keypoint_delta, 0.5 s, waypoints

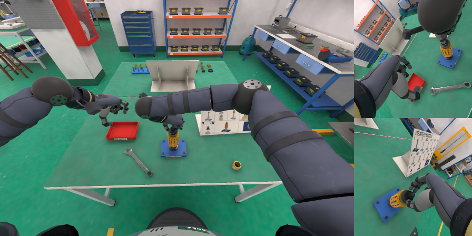R -20 480 368, 0 100 0, 87 0 50, 29, tips 15 25 124, 24 69 125, 6 69 125, -10 40 66, -22 40 59. L -238 377 337, 0 100 0, -49 0 -87, 38, tips 15 -10 114, 15 -83 115, 7 -44 74, -10 -40 66, -21 -39 60. Base. Head 0 48. Camera 686, 0 74 67, 100 0 0

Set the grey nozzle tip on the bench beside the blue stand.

R500500500514499508485499491t500508500i500491500m500492500l500500500 L499500500498500495503500503t500500500i500500500m500500500r500500499l500500500 B500500501
